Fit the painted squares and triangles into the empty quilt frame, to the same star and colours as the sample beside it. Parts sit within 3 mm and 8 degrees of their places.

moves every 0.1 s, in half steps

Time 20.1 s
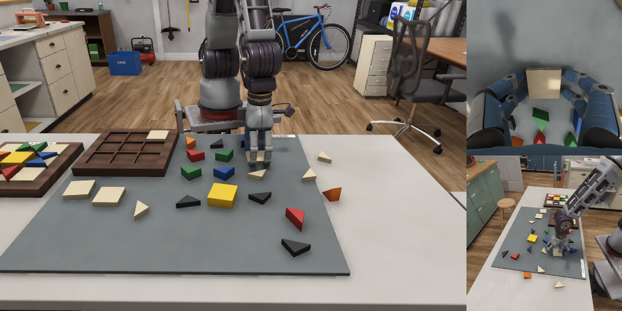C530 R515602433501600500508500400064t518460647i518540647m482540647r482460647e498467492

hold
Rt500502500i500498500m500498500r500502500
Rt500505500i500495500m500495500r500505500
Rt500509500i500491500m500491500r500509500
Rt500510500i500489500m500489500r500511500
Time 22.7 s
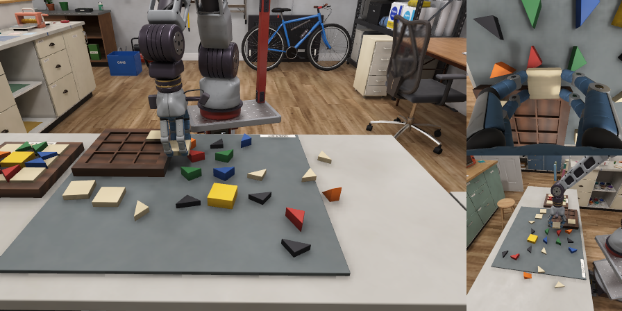C530 R460592428505600504500504400051t518467647i518534647m482533647r482466647e476466494

R391502491503504499500
R415504492503504499500
R439506494
R467506498
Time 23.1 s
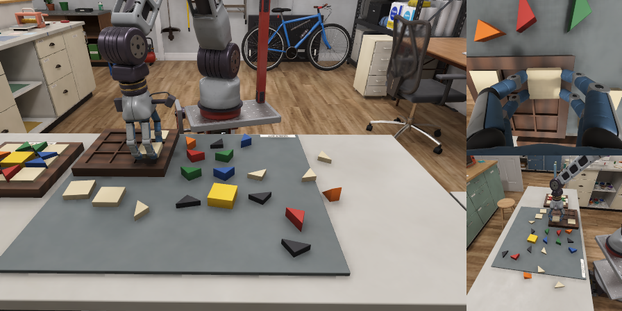C530 R444593426507600505498505400051t518467647i518534647m482533647r482466647e467469490

R488504498
R496502498
hold
hold
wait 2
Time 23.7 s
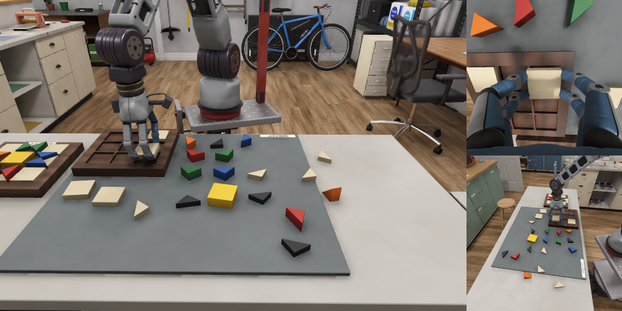C530 R443593426506600505498505400051t518467647i518534647m482533647r482466647e466469489

R502506501
R502512501501500498500
R502514501
R500512500
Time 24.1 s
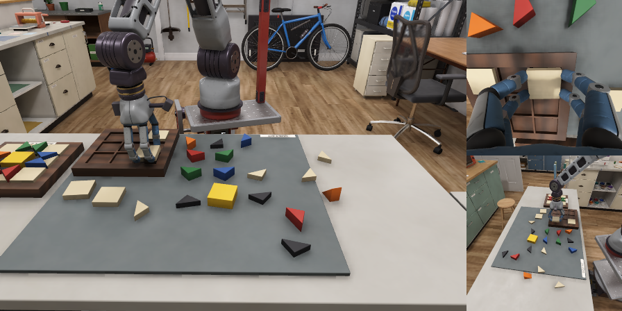C530 R443595426507600505498506400051t518467647i518534647m482533647r482466647e466470488

R497506496
R496502495
R498502499496500503500
R502504501492500507500
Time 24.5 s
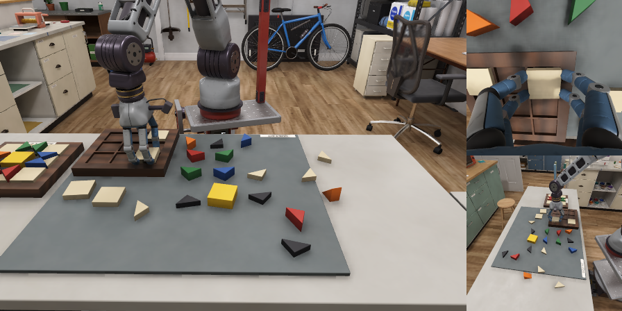C530 R442596426506600504498505400051t518467647i518534647m482533647r482466647e466470488

R504504502493500508500
R504502502494500506500t500507498i500490498m500490498r500510498
Rt500502500i500496500m500497500r500504500
R500500500499500502500t500499500i500501500m500501500r500499500
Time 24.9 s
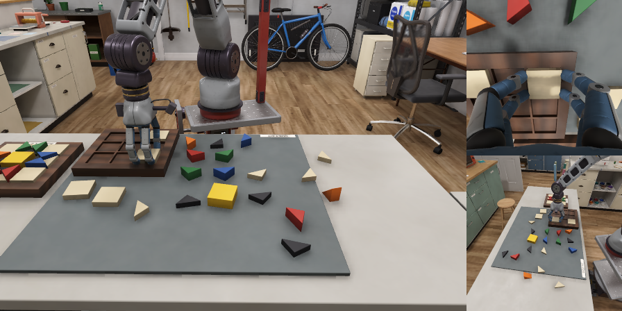C530 R443596426502600500498500400052t518466647i518534647m482534647r482466647e467469490

hold
Ri500501500m500501500r500499500
Rt500499500i500501500
Rt500497500i500503500m500503500r500497500
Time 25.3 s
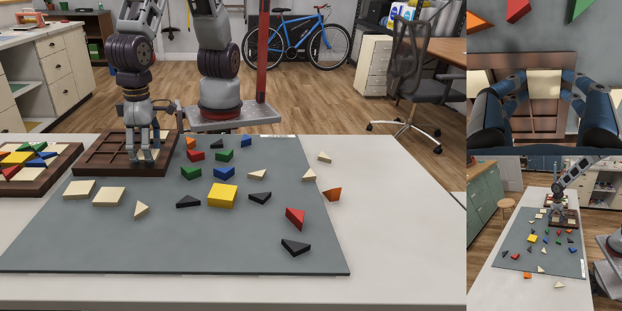C530 R443597426501600500498500400056t518464647i518536647m482535647r482464647e467469490

Rt500494500i500505500m500505500r500495500
Rt500496500i500504500r500496500
hold
hold
hold
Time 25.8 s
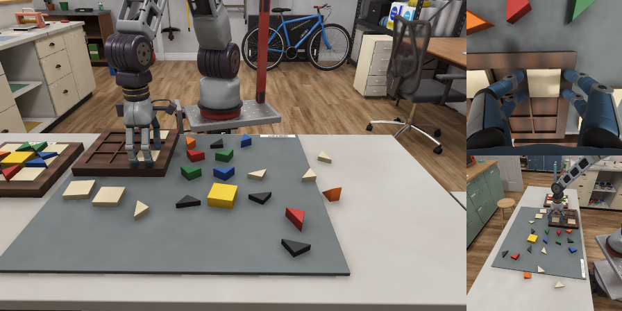C530 R443597426501600500498500400064t518460647i518540647m482540647r482460647e467469490

R500492500
R498484495
R490476476
R481476451
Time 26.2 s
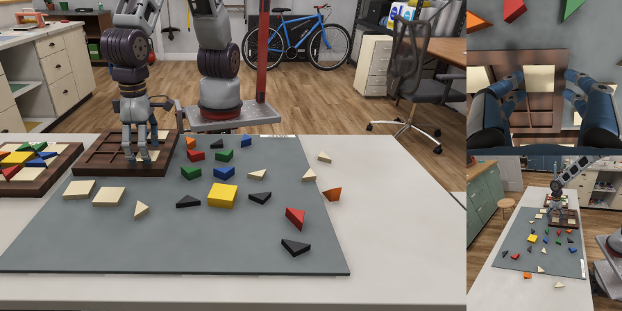C530 R441593422501600500498500400064t518460647i518540647m482540647r482460647e467469490

R470484422
R461494401499500502500
R457500395
R461502401
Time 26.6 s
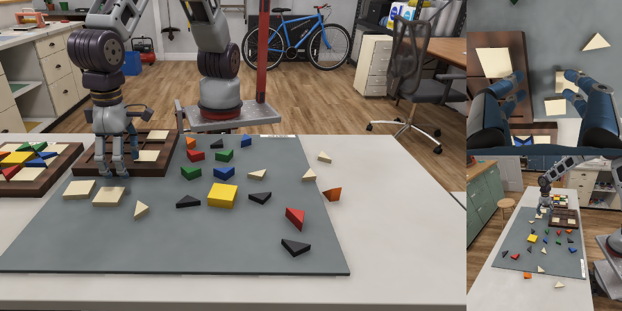C530 R433591401501600500498500400064t518460647i518540647m482540647r482460647e463477478

R468508421
R479510443
R488510468
R496508486
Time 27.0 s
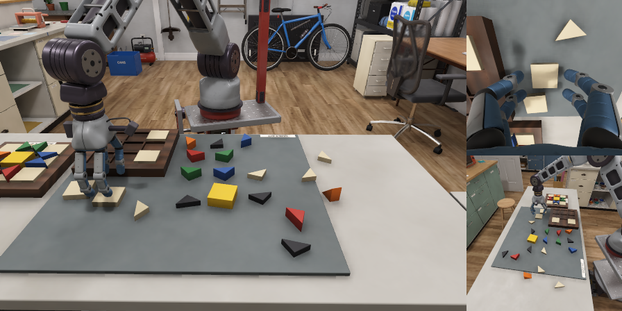C530 R429593391501600500498500400064t518460647i518540647m482540647r482460647e459485468

R499504497
hold
hold
hold
R500500500500502500500
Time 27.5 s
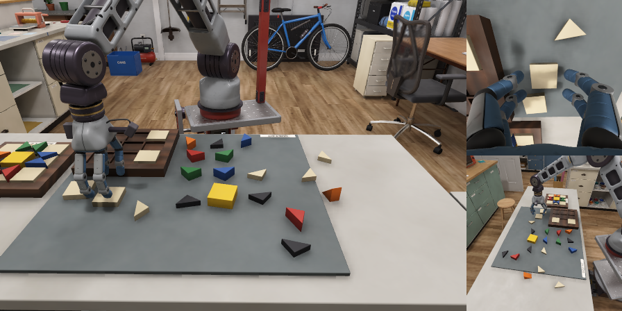C530 R429593391501600500498500400064t518460647i518540647m482540647r482460647e459485468

hold
hold
R500516500
R499532502500498500500
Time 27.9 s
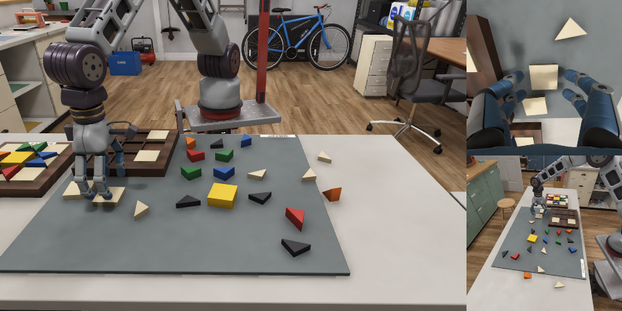C530 R429596390501600500498500400064t518460647i518540647m482540647r482460647e459486467

R499538502
R499532502
R500524500
R500512500
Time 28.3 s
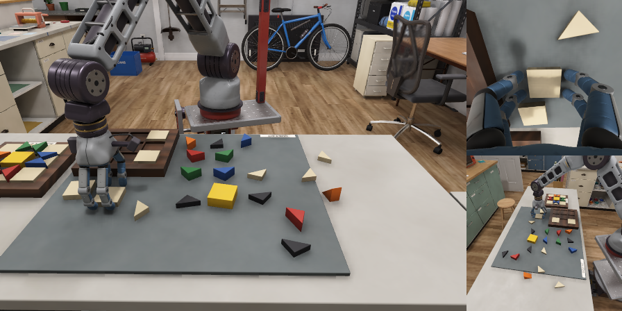C530 R429602391501600500498500400064t518460647i518540647m482540647r482460647e458488465

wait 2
Rt500502500i500498500m500498500r500502500
Rt500505500i500495500m500495500r500505500
Rt500509500i500491500m500491500r500509500
Rt500511500i500489500m500489500r500511500
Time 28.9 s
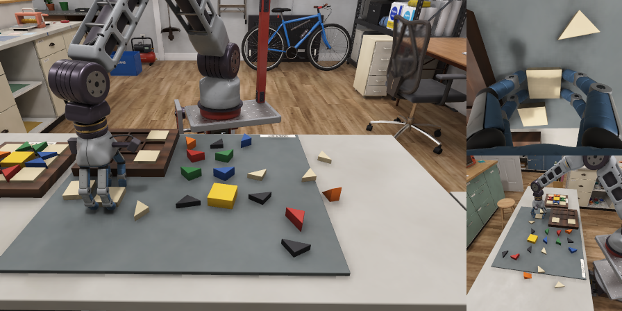C530 R429602391501600500498500400055t518465647i518536647m482536647r482464647e458489465

Rt500503499i500495499m500495499r500505499
Rt500505498i500491498m500491498r500508498
Rt500509497i500485496m500486496r500514496
Ri500486497m500487497r500514497
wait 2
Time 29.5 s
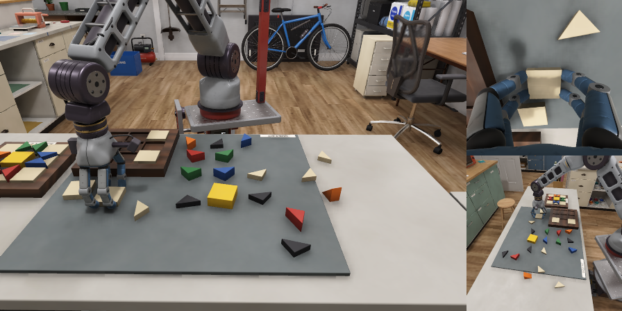C530 R429602391501600500498500400051t518466646i518534646m482533646r482466646e458489465

R500488500
R499474502
R497460514
R491452534
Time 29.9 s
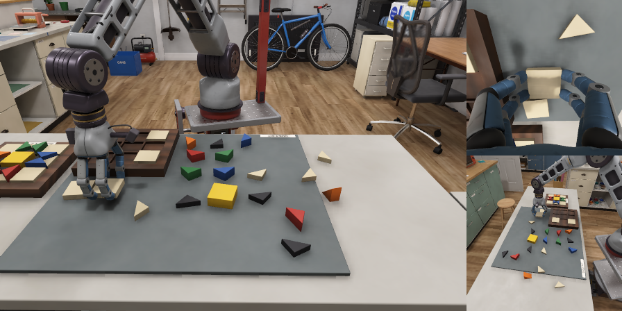C530 R429596393501600500498500400051t518466646i518534646m482533646r482466646e458486467

R484454562501500498500
R479466589504500497500
R476482603504500497500
R475494607504500497500
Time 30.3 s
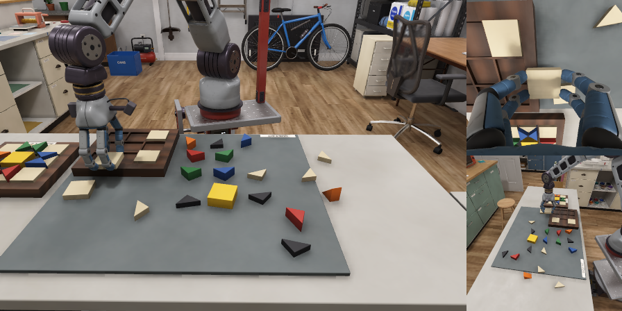C530 R424590412502600501498501400051t518466646i518534646m482533646r482466646e458477480

R475498609504500497500
R474500611504502497500
R474500611504502497500
R475500609504500497500
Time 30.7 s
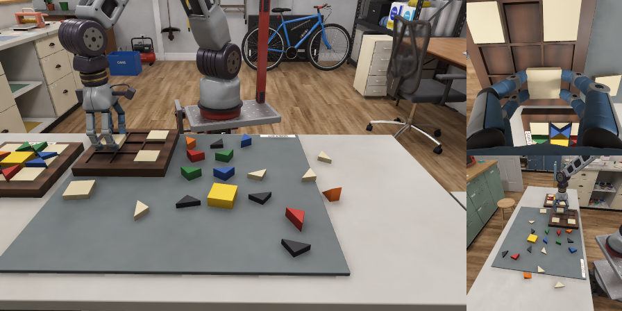C530 R418590436504600502498503400051t518466646i518534646m482533646r482466646e458470494

R475500605504500497500
R478502595504500497500
R482508575
R486514554503500499500
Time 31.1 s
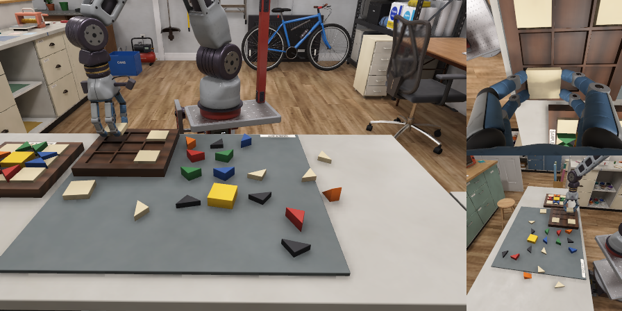C530 R413591455506600504498504400051t518466646i518534646m482533646r482466646e457466504

R493514530
R498510512
hold
hold
hold
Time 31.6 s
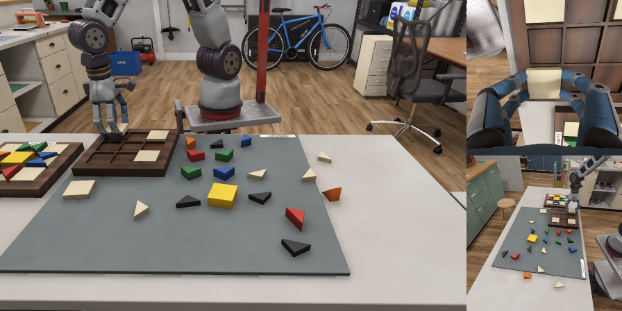C530 R412593458506600505498505400051t518466646i518534646m482533646r482466646e456466505

hold
hold
R498508499501500498500
R496514498
R498516499
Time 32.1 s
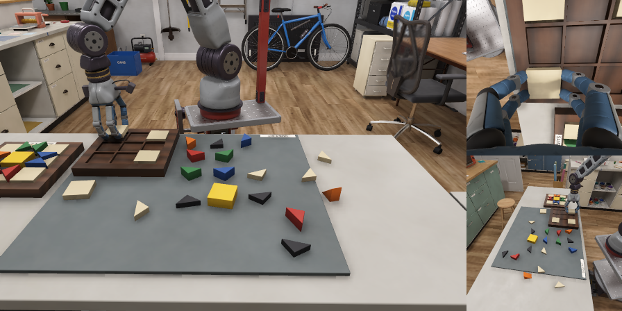C530 R412595457506600505498505400051t518466646i518534646m482533646r482466646e455467503

R500512500
R497506496
R496502495
R496502498495502504500
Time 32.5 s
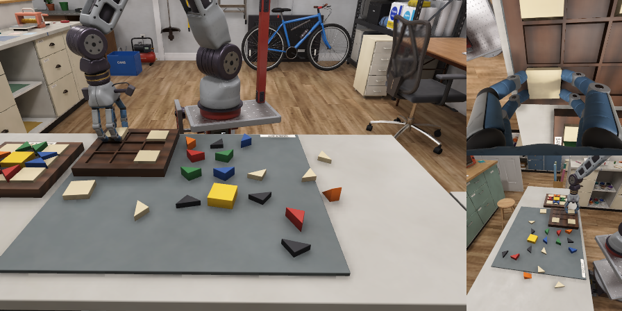C530 R412596457506600505498505400051t518466646i518533646m482533646r482466646e454467502

R500502500493502508500
R504502502493500508500
R504502502494500506500t500507499i500491498m500491498r500510498
R502502501495500504500t500502500i500497500m500497500r500503500
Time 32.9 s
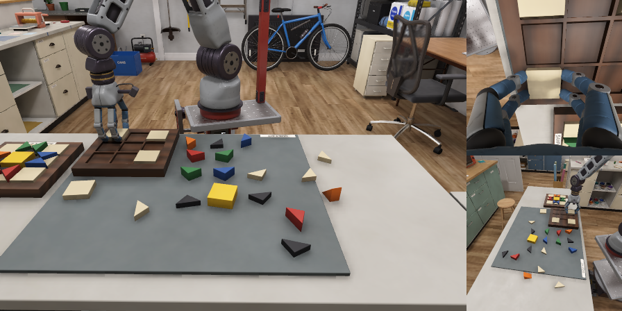C530 R412597457501600500497500400052t518466646i518534646m482534646r482466646e456466504

Rt500499500i500501500m500501500r500499500
hold
Rt500499500i500501500m500501500
Ri500501500m500501500r500499500
Rt500497500i500503500m500503500r500497500
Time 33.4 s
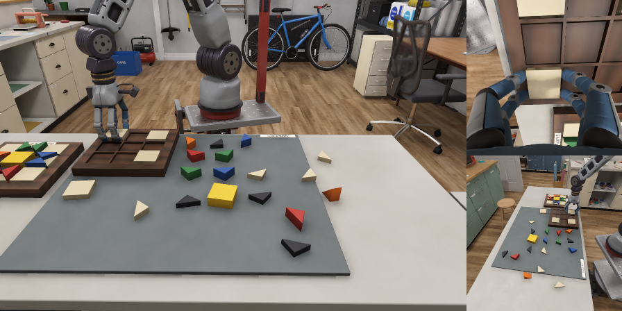C530 R412597457501600499497499400055t518464646i518535647m482535646r482464647e456466505

Rt500496500i500505500m500504500r500495500
Ri500504500m500504500r500496500
Rr500498500
hold
hold
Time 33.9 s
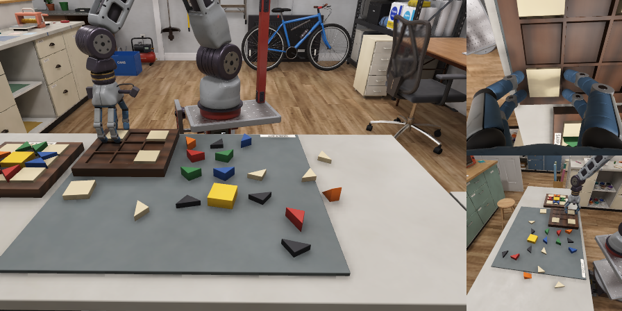C530 R412597457501600500497500400063t518460646i518540647m482540646r482460647e456466505

R500492500
R499482493500504500500
R498476474500518500500
R497476451500534500500
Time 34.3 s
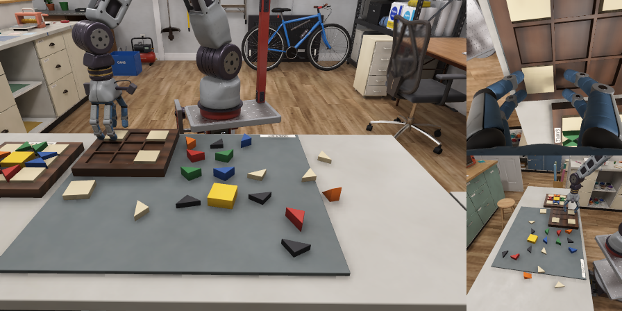C530 R412593453501600500488500401063t518460646i518540647m482540646r482460647e458465505

R497484423500554500500
R495492401500570500500
R494500390500576500500
R494500385500580500500
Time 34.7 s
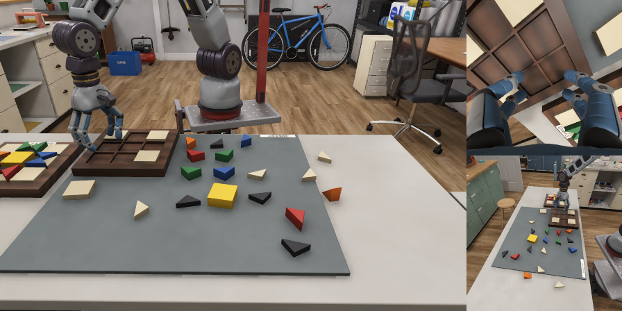C530 R411591432501600500440500420063t518460646i518540647m482540646r482460647e455470494

R494502385500580500500
R493502387499580502500
R493502391499576502500
R496502400497570501500
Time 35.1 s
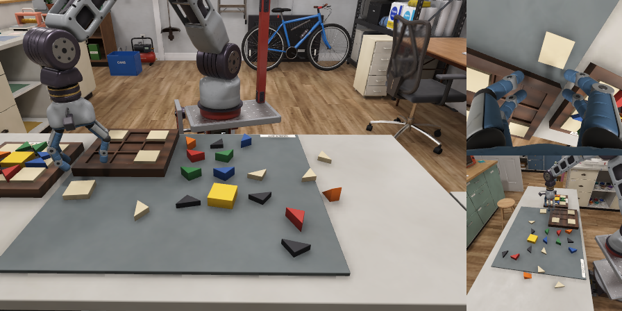C530 R410591408501600500406501466063t518460646i518540647m482540646r482460647e451480479

R496506420497556501500
R496510445499540502500
R498510470500524500500
R500508488498510499500
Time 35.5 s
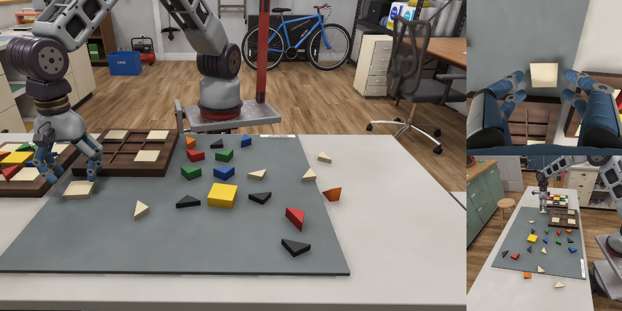C530 R410593397501600500400501492063t518460646i518540647m482540646r482460647e450487471

R499504497
hold
hold
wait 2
R500518500
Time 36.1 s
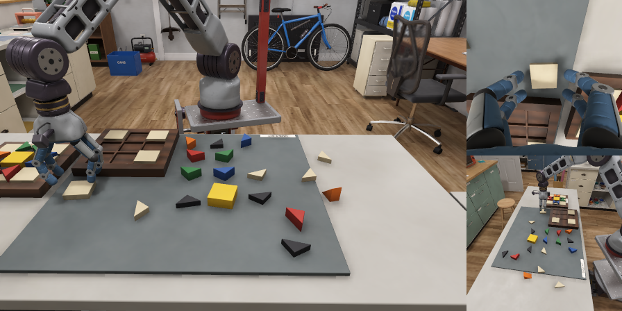C530 R410593397501600499400501492063t518460646i518540647m482540646r482460647e449487471

R502534501
R501538503
R500530500499500502500
R500522500
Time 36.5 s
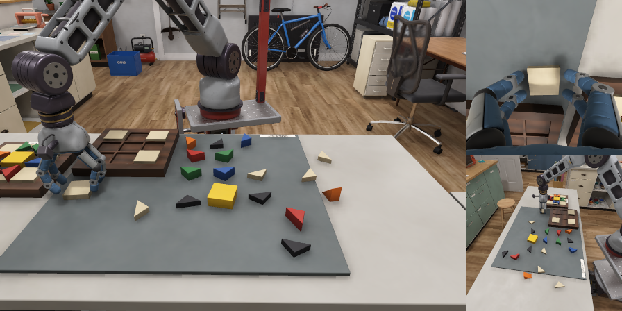C530 R410601397500600499400500492063t518460646i518540647m482540646r482460647e448489468

R502512501
hold
hold
Rt500502500i500498500m500498500r500502500
Rt500505500i500495500m500495500r500505500
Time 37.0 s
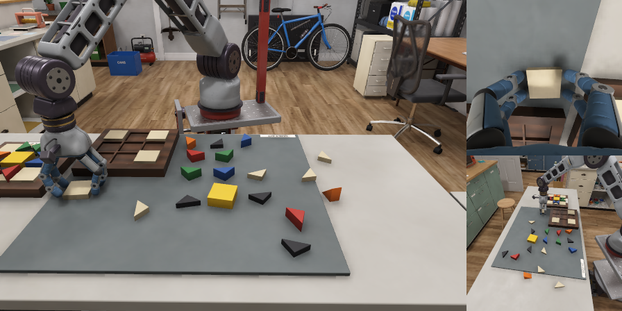C530 R410602397500600499400500492062t518461646i518539647m482539646r482461647e448490468

Rt500508500i500491500m500491500r500509500
Rt500510500i500489500m500489500r500511500
Rt500503499i500496499m500496499r500504499
Rt500505499i500491498m500491498r500509498
Rt500509498i500486497m500486497r500513497
Rm500487497
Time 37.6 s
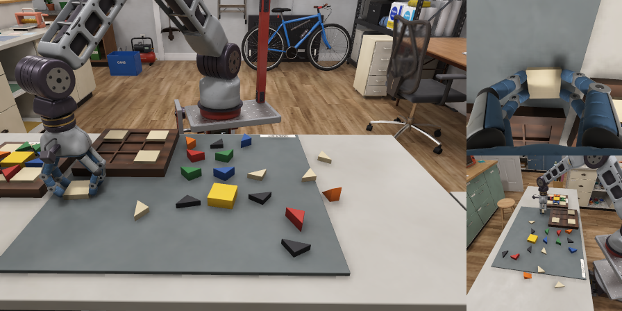C530 R410602397500600499400500492051t518466646i518533646m482533646r482466646e448490468

Ri500487498m500488498
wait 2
R500488500
R500476500
R500462504
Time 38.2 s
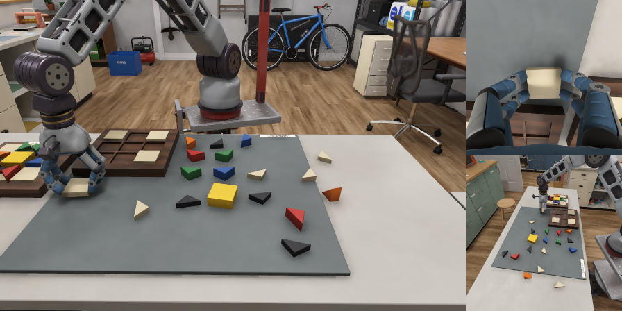C530 R410599397500600499400500492051t518466646i518533646m482533646r482466646e449489469

R500458513
R501462539504504497500
R505474566505508496500
R507486591506510494500
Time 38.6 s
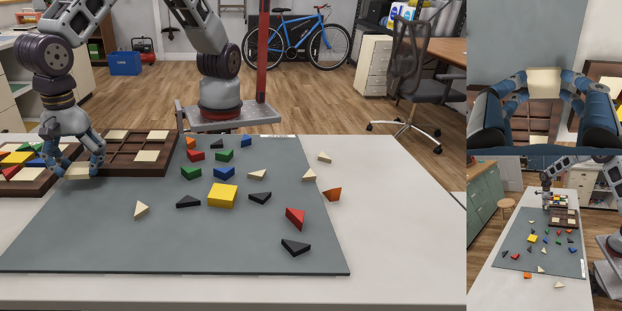C530 R410592406502600501400502495051t518466646i518533646m482533646r482466646e450483476

R508496602506510494500
R506504590505510496500
R505504566505508496500
R502506538
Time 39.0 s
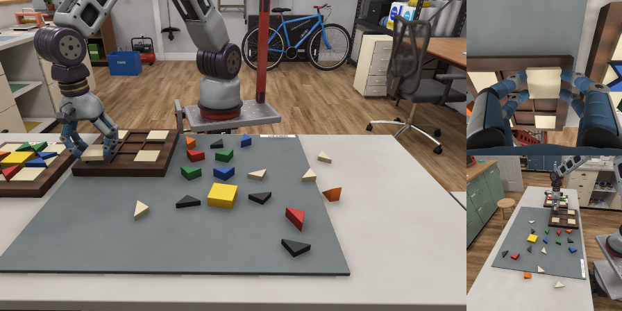C530 R412592424506600504400505502051t518466646i518533646m482533646r482466646e452476486

R500504516
hold
R500500500
hold
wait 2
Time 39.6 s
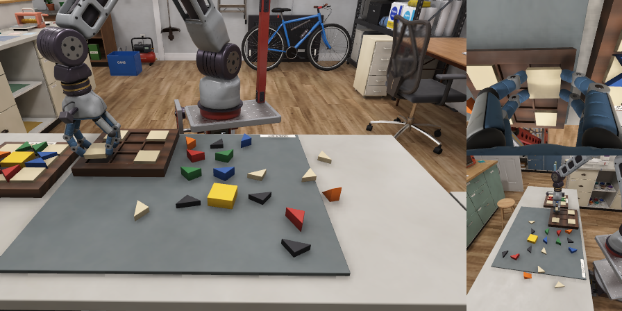C530 R412593426506600504400506502051t518466646i518533646m482533646r482466646e452475487

R500508500
R500514500500498500500
R500514500
R500510500
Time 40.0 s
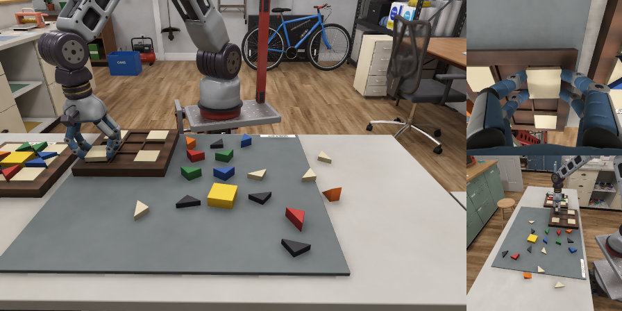C530 R412595426506600505400506501051t518466646i518533646m482533646r482466646e451476486

R496508498
R496504495
R498502499495500504500
R502504501492500507500
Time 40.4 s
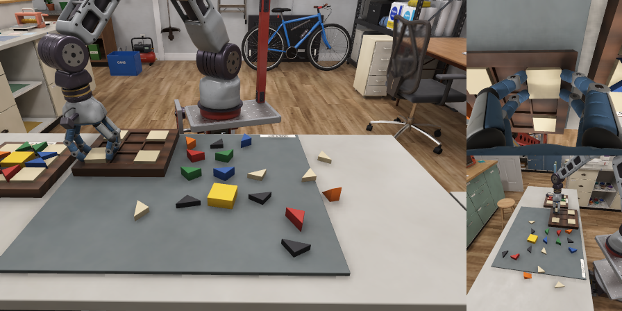C530 R411596426505600503400505501051t518466646i518533646m482533646r482466646e451476486

R502504501492500507500
R504504502494500506500t500507499i500491499m500491499r500510499
Rt500502500i500497500m500497500r500503500
R500500500499500502500t500499500i500501500m500501500r500499500
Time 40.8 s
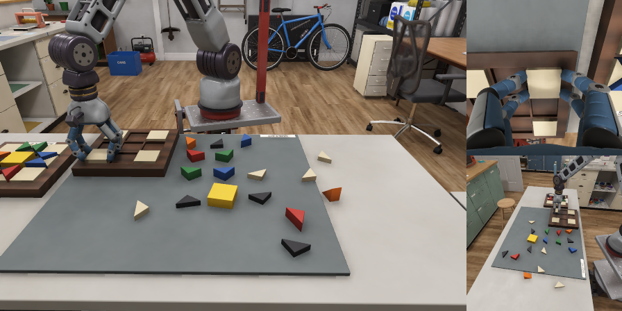C530 R412597426501600499400501501052t518466647i518534647m482534647r482466647e452474487

hold
Rt500499500i500501500r500499500
Rt500499500m500501500r500499500
Rt500497500i500503500m500503500r500497500
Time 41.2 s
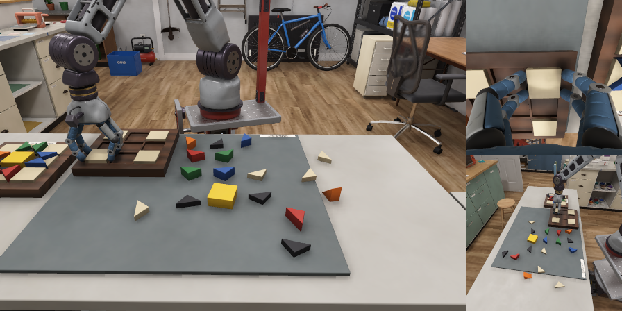C530 R411597426500600499400500501056t518464647i518535647m482535646r482464647e453474487

Rt500496500i500505500m500505500r500496500
Rm500504500
hold
Ri500501500
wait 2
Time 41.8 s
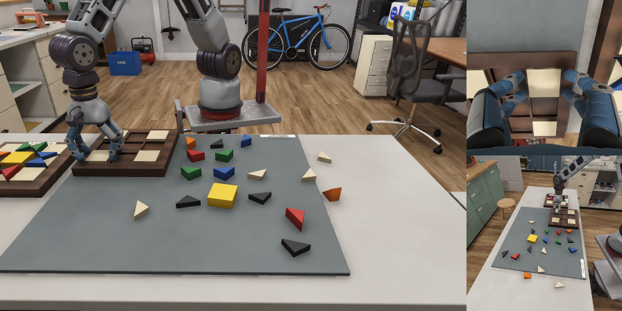C530 R411597426500600499400500501064t518460647i518540647m482539646r482460647e453474487

R501492498
R504482497
R512476486500498500500
R520474472t500502500i500498500m500498500r500502500
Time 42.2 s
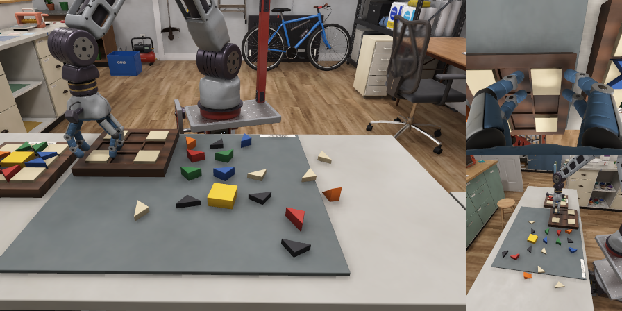C530 R413593424500600499400500501064t518460647i518540647m482539646r482460647e454473488

R533482456500496500500t500505500i500495500m500495500r500505500
R542492443500496500500t500509500i500491500m500491500r500509500
R549500436500494500500t500510500i500489500m500489500r500511500
R549500436500494500500t500511500i500488500m500488500r500512500
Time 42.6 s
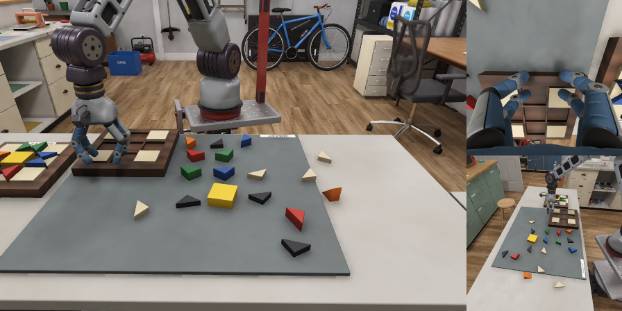C530 R423591412500600499400500497044t518470647i518531647m482530647r482470647e458475483

R548500437500494500500t500511500i500488500m500488500r500512500
R548500437500496500500t500505500i500495500m500496500r500505500
R549502436500496500500t500505498i500493498m500494498r500507498
R549500436500494500500t500502500i500498500m500499500r500502500
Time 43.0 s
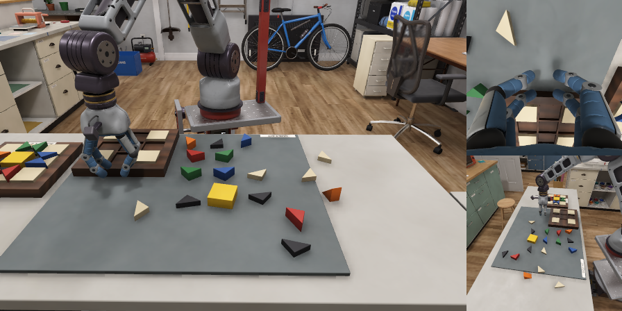C530 R434591398500600500400500493026t518479646i518521646m482521646r482479646e462479475

R549500436500494500500t500504500i500496500m500496500r500504500
R549500436498494499500t500501500i500497500m500498500r500503500
R547502439t500500501i500499500m500500501r500501500
R541504445500496500500t500499500m500501500
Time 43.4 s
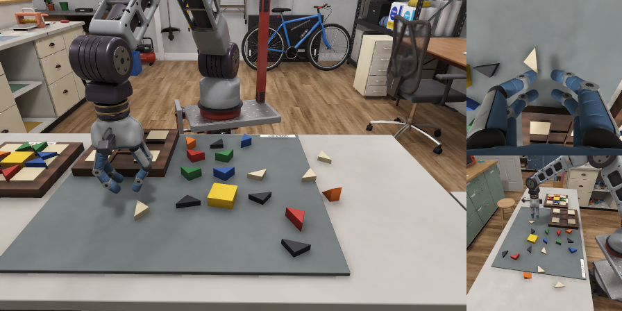C530 R444591385500600500401500490022t518480647i518519646m482520646r482481646e466484467

R533508456500496500500t500504499i500495499m500495499r500504499
R524510468t500502500i500499500m500499500r500501500
R514510483500498500500t500502500i500498500m500498500r500502500
R506508494t500499501i500502501r500499501
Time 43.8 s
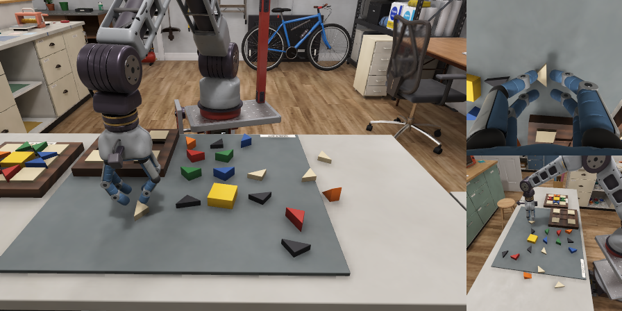C530 R449593379500600500401500487018t518483646i518517646m482518646r482483646e468489462

hold
hold
hold
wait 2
R500518500
